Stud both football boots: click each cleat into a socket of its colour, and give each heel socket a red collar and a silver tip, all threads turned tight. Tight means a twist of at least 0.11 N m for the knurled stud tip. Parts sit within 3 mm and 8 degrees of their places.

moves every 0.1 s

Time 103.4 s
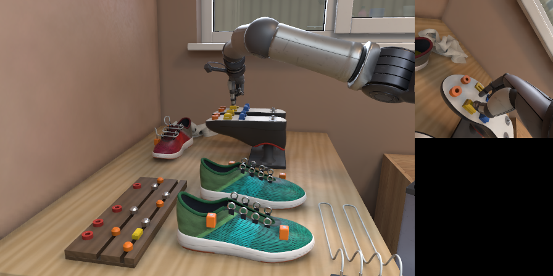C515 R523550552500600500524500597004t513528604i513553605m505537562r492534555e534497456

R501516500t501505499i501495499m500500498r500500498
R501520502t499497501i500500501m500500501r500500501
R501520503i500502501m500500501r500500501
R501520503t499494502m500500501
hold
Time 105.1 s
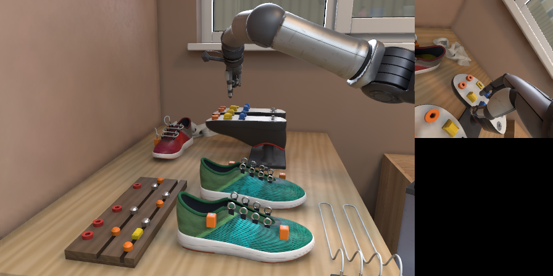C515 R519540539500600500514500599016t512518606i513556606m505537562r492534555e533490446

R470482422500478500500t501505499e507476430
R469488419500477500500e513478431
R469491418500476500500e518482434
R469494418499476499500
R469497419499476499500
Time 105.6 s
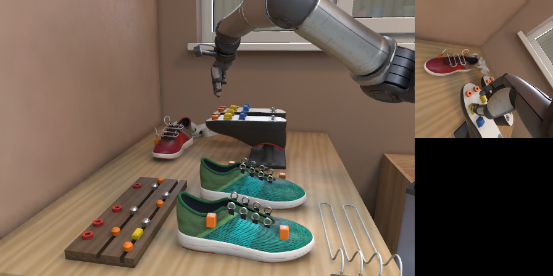C515 R506535506500600501481499598012t512522605i513556606m505537562r492534555e539482417

R469500419499477499500
R469502419500477500500e528496451
R469503419500477500500e528500455
R469506419500476500500e528503459
R469508419499476500500e527504465
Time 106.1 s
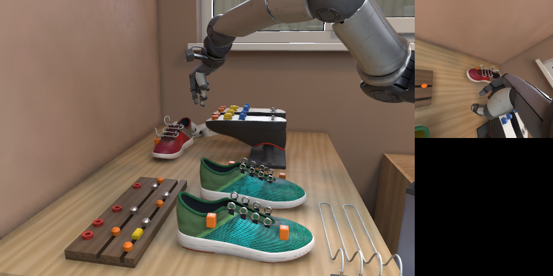C515 R495536476500600501453499588012t512522605i513556606m505537562r492534555e551480397

R469511419499476500500e525506469
R469513420499477500500
R469516420500477500500
R470519421500477500500
R470523422499476500500e510512484
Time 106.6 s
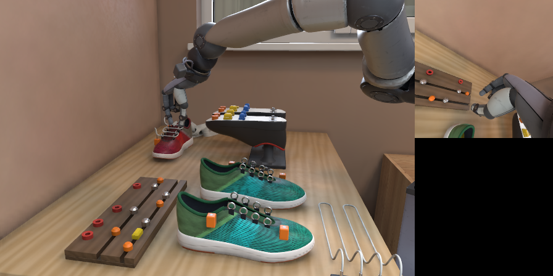C515 R481543440500600501424500565012t512522605i513556606m505537562r492534555e561484386

R471527423499476500500
R471532425499476501500
R473539428499476501500
R475547433500477501500
R479552443500478500500e487523499
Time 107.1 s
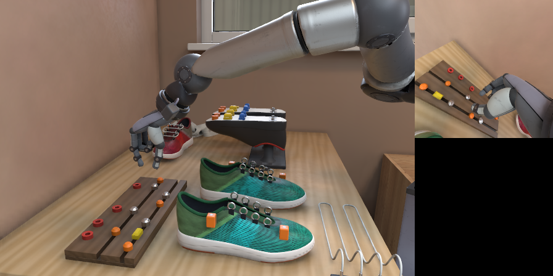C515 R470559410500600501407500536012t512522605i513556606m505537562r492534555e561490382

R484555455500481500500e483524502
R489552470499485500500e483521505
R494546483499491501500
R498534492499495501500
R500519497
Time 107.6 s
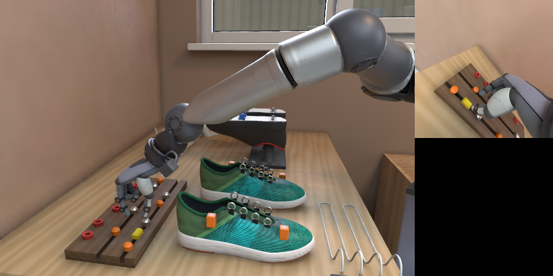C515 R466578399500600500402500520012t512522605i513556606m505537562r492534555e555499383

hold
R501501500
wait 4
R502498500
hold
hold
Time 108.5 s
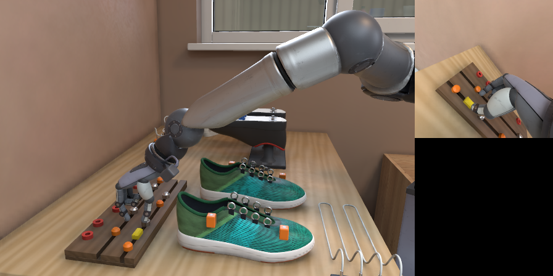C515 R466579399500600500402500519012t512522605i513556606m505537562r492534555e554499383

R502499500
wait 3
R501505500
R501512500
R501517500
R501516500
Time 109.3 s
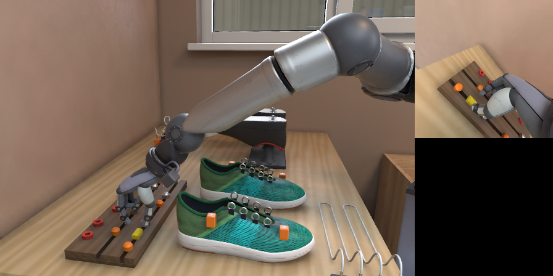C515 R467582399500600500402500519012t512522605i513556606m505537562r492534555e553500384

R502513500
R502509500t500504500i500494500
Rt500505500
R501502500t500505500i501493500
Rt500505500i501493500
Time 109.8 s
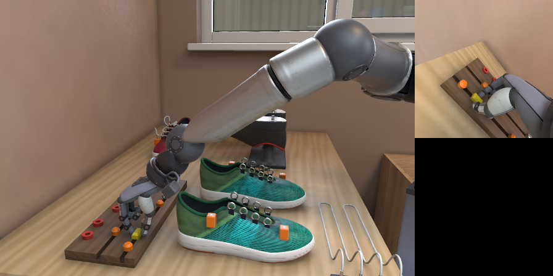C515 R467587399500600500402500519005t513526605i513551606m505537562r492534555e551502384

Rt500505500i501493500
Rt501504499i501495498
Rt501508497i502491496m500500498r500500498
Rt501512495i502488494m500500497
Rr500500497
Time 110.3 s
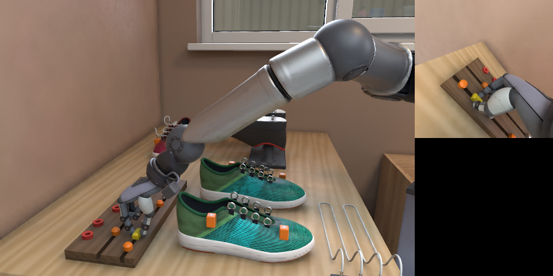C515 R467587399500600500402500519003t513527604i514548605m505537561r492534554e551502384

R501496500i501489496m500500497
R501490500500501500500r500500498
R502482501m500500497r500500498
R502475502500502500500
R504469506500504500500t502511497i502489496m500500497r500500498
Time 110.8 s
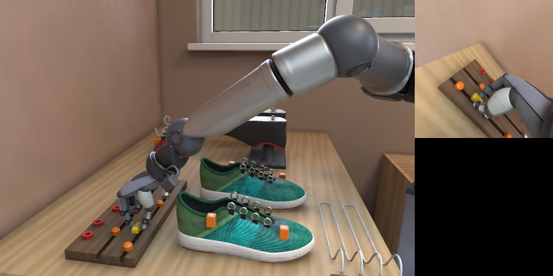C515 R467584399500600500402500520002t512528604i513548605m505537557r492534551e553500384

R506463511500507500500e514488492
R509455520500510500500m500500498r500501498e516485492
R514448531501514500500
R518445543501517500500m500501498r500501498
R522447554500519500500
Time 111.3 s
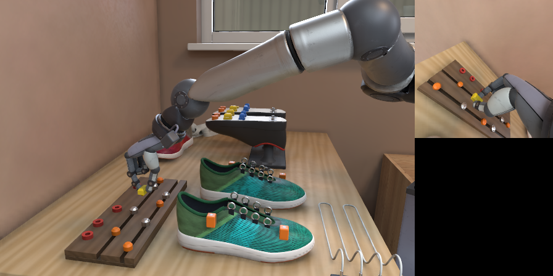C515 R470565409500600500406500535003t513528604i513548605m505537554r492535548e559493381

R525451562500520500500
R528457568500521500500e505479508
R529463571500521500500r500501500e501482510
R530468573500521500500e496485513
R531472575500520500500e491485517
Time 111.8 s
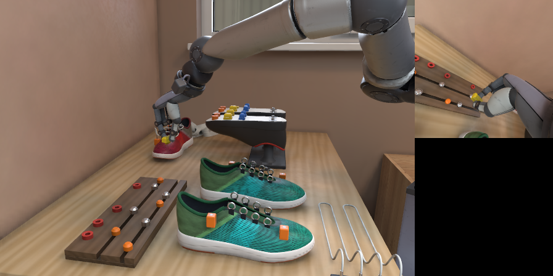C515 R480547436499600500420500560003t513528604i513548605m505538553r492536547e561484385

R531476576501520499500
R531479577501520499500
R531481577501521500500
R532484577500521500500
R532487577500521500500e477494535
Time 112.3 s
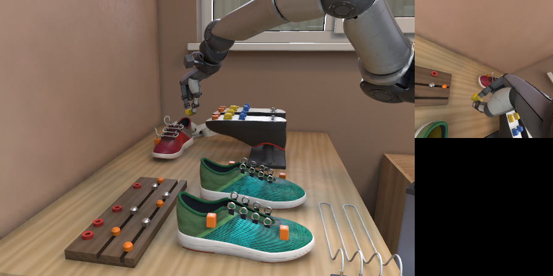C515 R491539468500600500441500581003t513528604i513548605m505538553r492536547e554478395

R532489578500521500500e475498538
R531491578501521500500e474501542
R532492579501521500500e474502547
R532494578501520500500e475504551
R532497579501520500500e476508555
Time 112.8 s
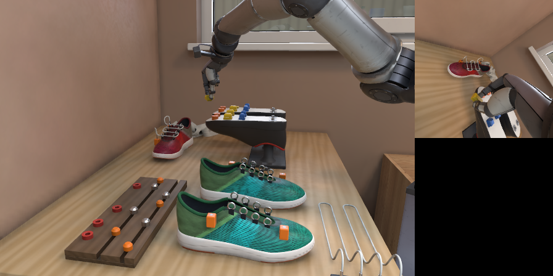C515 R503535501500600499467500594003t513528604i513548605m505538553r492536547e543478413

R532499579501520500500e479512559
R532501579501521500500e482515563
R532503578500521500500e486519566
R532505578501521500500e490523568
R532509577501520500500e495528570
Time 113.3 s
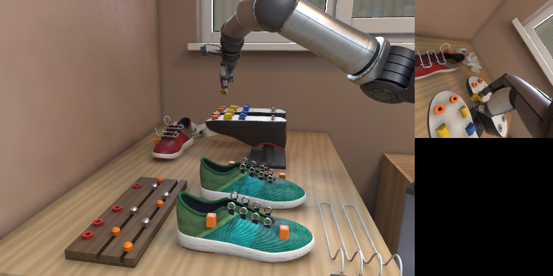C515 R515536534500600499496501600003t513528604i513548605m505538553r492536547e536484439

R530512572501519500500e501530568
R526515565501516501500e506531563
R522519552501512501500
R516522538501508500500
R511520523
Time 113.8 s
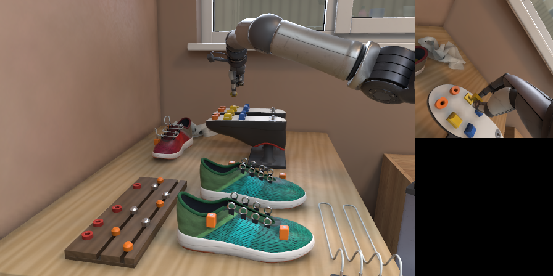C515 R525543560500600500518500598003t513528604i513548605m505538553r492536547e537495463

R505512511
hold
hold
hold
hold
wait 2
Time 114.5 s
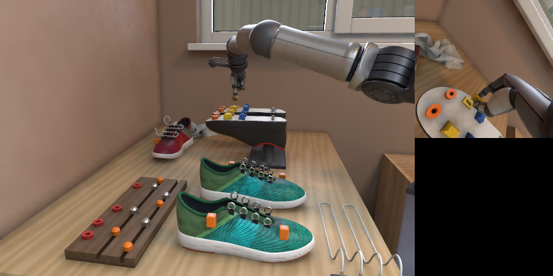C515 R526546563500600500519500598003t513528604i513548605m505538553r492536547e538497466

R500499498
hold
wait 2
R500505498500501501500
R500511498500502501500
R501514498500502500500
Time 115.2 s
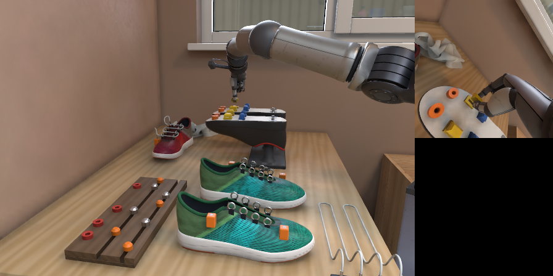C515 R526549563499600500520500598003t513528604i513548605m505538553r492536547e537498466

R501512499
R501510499
R501508499
hold
hold
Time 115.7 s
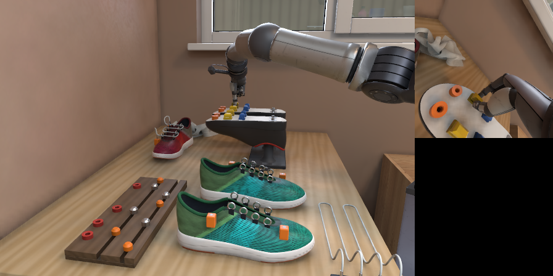C515 R526552563500600500521500598003t513528604i513548605m505538553r492536547e537499466

hold
Rt501508498i501491497
Rt500503499i500497499
Rt500499500i500501500
Rt500498500i500502500
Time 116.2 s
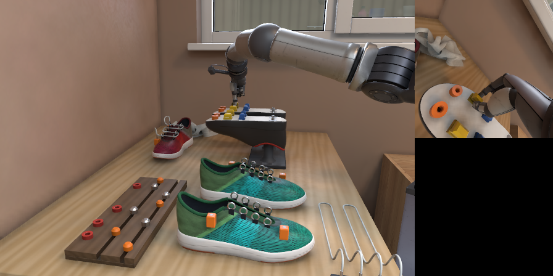C515 R526552563500600500521500598005t512527604i513550606m505538553r492536547e537499466

Rt500497500i500503500
Rt501496500i500504500
Rt500496500i499506500m500498503r500499504
Rt500498500m500499503
Rm500499506r500499505
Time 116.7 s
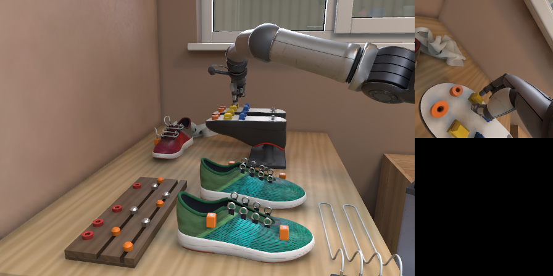C515 R526553563500600500521500598012t513522604i512556606m505537556r492535551e537499466

Rm500500504r500499504
Rr500499504
R500498499m500500502
R500496499
R500491499m500500502
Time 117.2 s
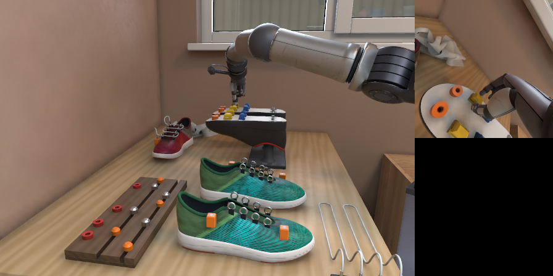C515 R526552563500600500521500598012t513522604i512557606m506536560r492534555e537499466

R501487499t500504500i501495500m500500503
R501487504t500503500i501495499m500500502
R502492509t500507499i501491498m500501499r500500498
R502500510t500499500i500498500m500501500r500500501
R501506506t500503499i500496499r500500499
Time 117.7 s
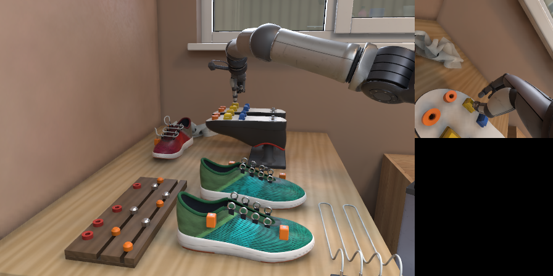C515 R526549566500600500521500598005t513526604i513550605m506537561r492534555e538499468

R501510502t500498501i500503501r500500501
R501512500t500500501
R501517501i499503501
R501521502
R501522502499501500500t500498501
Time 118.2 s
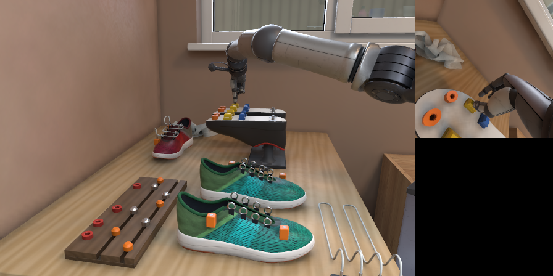C515 R526550565500600501520499598004t513528604i513553606m506537562r492534555e539500470

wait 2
Rt500495502
Rt500494502
hold
R501517504t500493503
R501511503t500493503
R501503503t499492503
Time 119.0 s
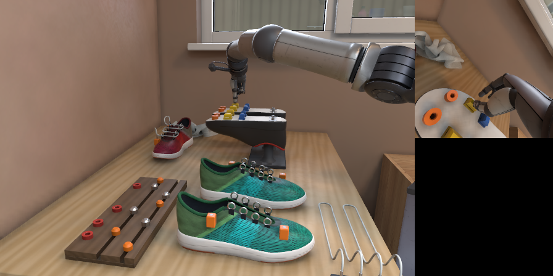C515 R526550565499600501521499598004t513528604i513553606m506537562r492534555e539501470

R501496502t499492502
R501486501t499492501
R501474500
R501469498t500500499
R501477498t501504499
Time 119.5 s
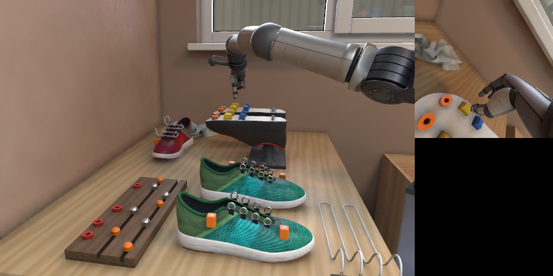C515 R526544566500600500521500598011t512521606i513553606m506537562r492534555e539498470

Rt501505499
hold
hold
hold
hold
Rt500497501i500505501m499499504
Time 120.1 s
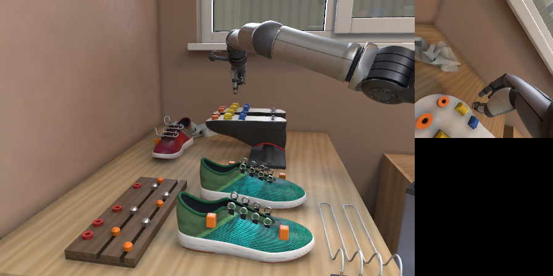C515 R526542566500600500521500598007t513526605i513553606m506537562r492534555e539498470

Rt499486502i500513502m499503518
Rt500473500i502524501m498519535
Rt500470498i505525499m497545536
Ri506520497m500543523
Rt500488497i505513497m502529507
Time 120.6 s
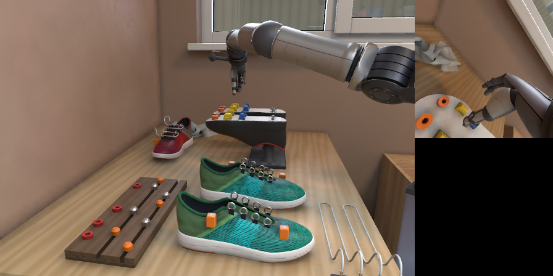C515 R526542566500600500521500598071t512495605i517582606m503574605r492534555e539498469

Rm503514500
Rm501509499
hold
hold
hold
hold
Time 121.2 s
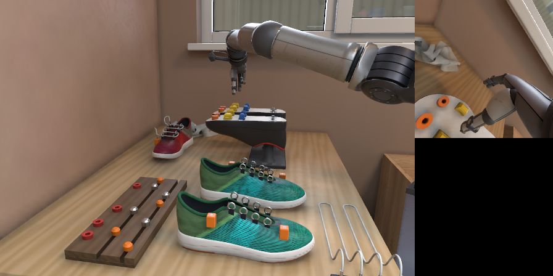C515 R526542566500600500521500598081t512490603i520589604m505590605r492534555e539498469

R496490492t500503501i500498500m500497500
R491482483t500516502i500487501m500489501
R483477469t500517501i500485501m500487500
R475478456t500513500i500486500m500488500
R468483444t500511500i500488500m500488500e482493451
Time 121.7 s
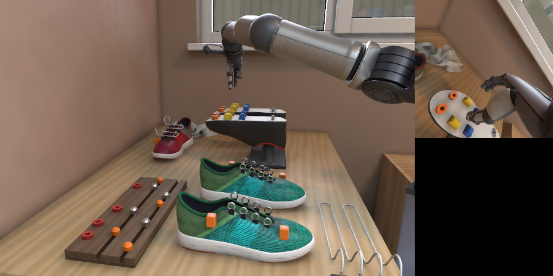C515 R520535556500600500521500598054t512507604i519571605m505575605r492534555e537494462

R462488435t500514500i500488500m500488500e481499444
R459494430t500508500i500489500m500488500
R458498428t500505500i500495500m500489500
R459502429t500503500i500496500m500495500
R459505429m500497500
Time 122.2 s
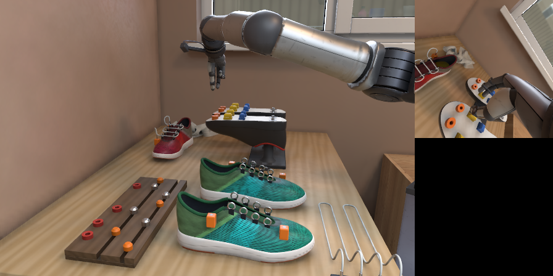C515 R504533528500600501521499598029t512518605i520559605m505560605r492534555e531494438

R459509430
R459513430499501500500t501506499i500497499m500496499r500500499e499519455
R460517431t500502500i500499500m500499500r499500500
R460520432i500501500r500500501
R461525433t500498500r500500501
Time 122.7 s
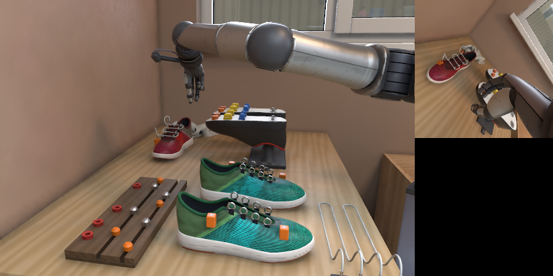C515 R489539502500600500522500598024t513521604i520557605m505558605r491534555e531501419

R462529434t500499500e503524473
R464535437e503526478
R466542441e503529483
R469550447e502530489
R473556454
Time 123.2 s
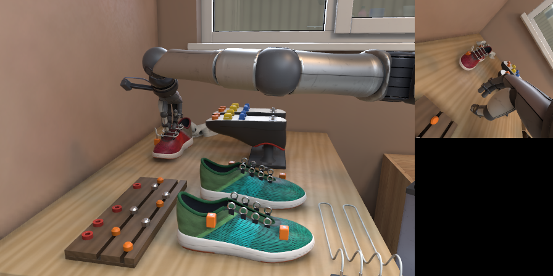C515 R473556474500600500522500598026t512520604i520559605m505558605r491534556e533512410

R480557464
R487555475
R493548486
R497539493
R499525497
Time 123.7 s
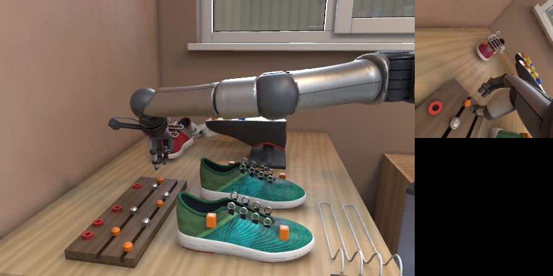C515 R469576466500600500522500598026t512520604i520559605m505558605r491534556e533523410

hold
hold
hold
R502499500500501500500
hold
hold
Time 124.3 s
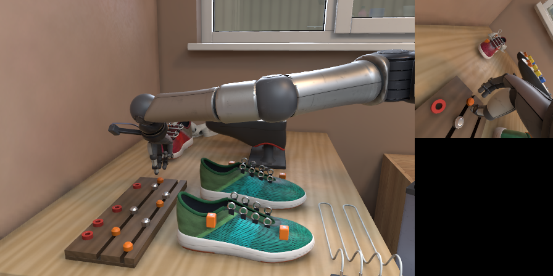C515 R468579465500600500523500597026t512520604i520559605m505558605r491534556e533524411

hold
R502505500
R502512501e501511503
R502516501
R502516501
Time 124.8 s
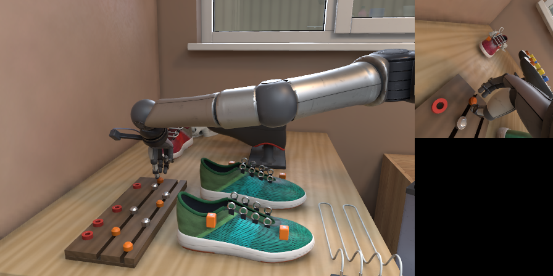C515 R469583466500600500523500597026t512520604i520559605m505558605r491534556e533527412

R501513500
R501509499t500504500i500497500m500496500
R501505500t500505500i500496500m500495500
R501502500i500496500m500495500
R501501500t500504500i500496500m500495500
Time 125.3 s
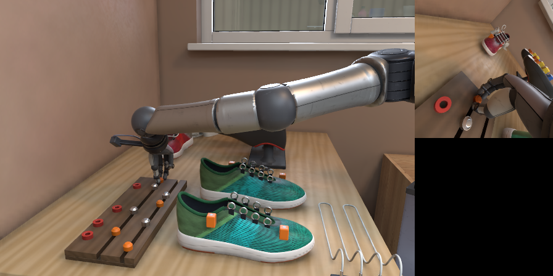C515 R469587466500600500523500597017t513525604i520555605m505553605r491534556e533529412

Rt500504500i500496500m500495500
Rt500504500i500496500m500495500
Rt500499500i500496500m501500500
Rt500501500i501500500m500499500
Rt500507498i500499499m500497498r500500499
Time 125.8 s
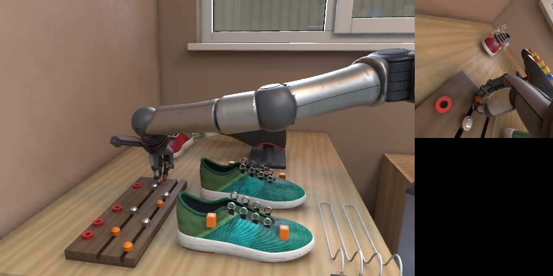C515 R469587466500600500523500597013t513525605i520551605m505551606r491534556e533529413

Rt501512497i499497499m500495498r500500497
Rt501513496i499495498m500494497
R502499500r500500497
hold
Rm500494498r500500498
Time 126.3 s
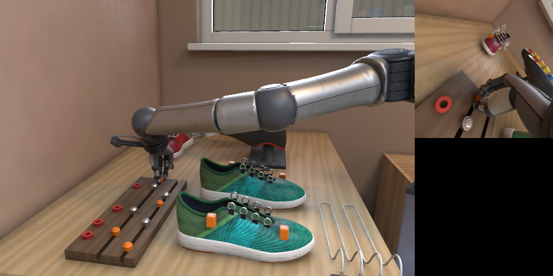C515 R469587466500600500523500597010t513528604i520551605m505550605r491534552e533529412

Rr500500498
hold
Rr500500498
hold
R501496500r500501498
R501490501
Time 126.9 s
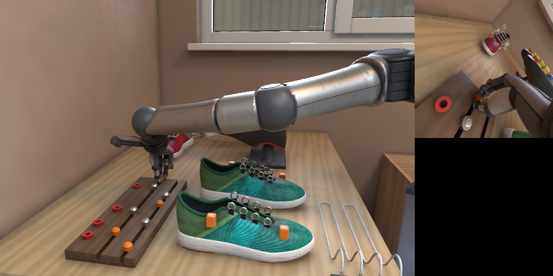C515 R469586466500600500523500597010t513528604i520551605m506550605r491534548e533529412

R502482501
R502475501
R503467502t502511497m499493497r500501499
R505459504
R508449509e500475493
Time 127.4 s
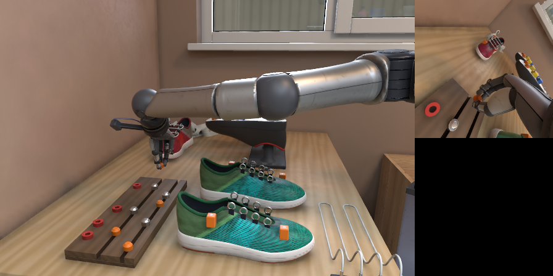C515 R470575467500600500523500597010t514528604i520551605m505549605r491536547e533523410

R512439514e501471493
R518432523e502466496
R524429532e502463500
R531434541e501465505
R537441550e500466511
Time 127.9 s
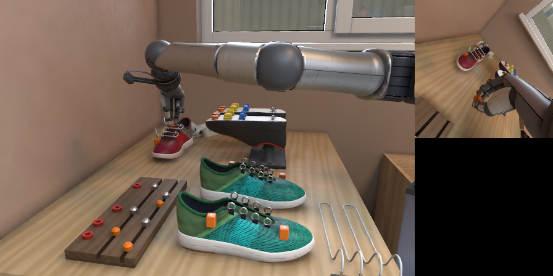C515 R477548479500600500523500597010t514528605i520551605m505549605r491536547e533510409

R542452557e499470516
R546463562e498474521
R549476566t500511497m500495498e497479526
R550488568e497482530
R548502564e495489534
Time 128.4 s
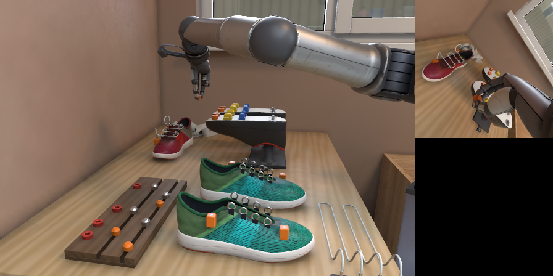C515 R495536505500600499523501597010t514528605i520551605m505549605r491536547e532499417

R543514557e496495531
R533523544e496502526
R523529529e496506519
R513525516
R507516507
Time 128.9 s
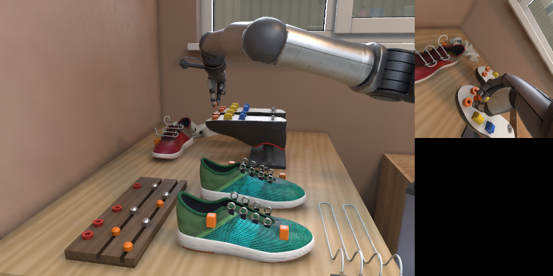C515 R506545521500600500523500597010t514528605i520551605m505550605r491536547e530498428

hold
hold
hold
R501505498
R501510498t499511496
R501513497
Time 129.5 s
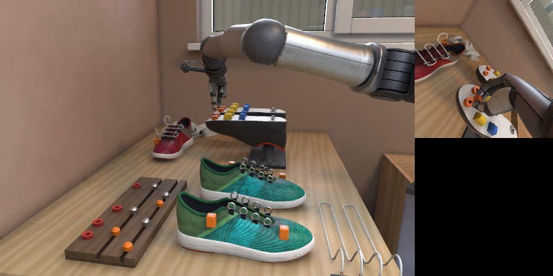C515 R507547521500600500523500597010t514528605i520551605m505550605r491536547e530499428

R501512498
R501510499
R500508499
R501506499
hold
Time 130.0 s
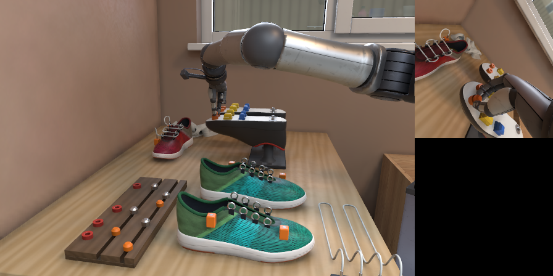C515 R507552521500600500523500597010t513528604i520551605m505550606r491536547e530501428

hold
hold
Rt500505499i499497500m500497499
Rt500499500i500499500m500499500
R500499500t500498500i500501500m500501500
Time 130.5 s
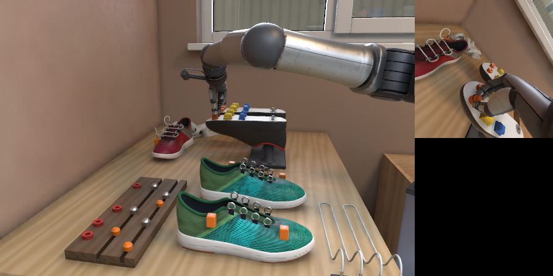C515 R507553521500600500523500597011t513527604i520552605m505550606r491536547e530501428

Rt500498500i500503500m500503500
Rt500497500i500504500m500504500
Rt500495500i500506500m500508500r500499502
R501499499i500504500r500499504
Rt500497500r500498505
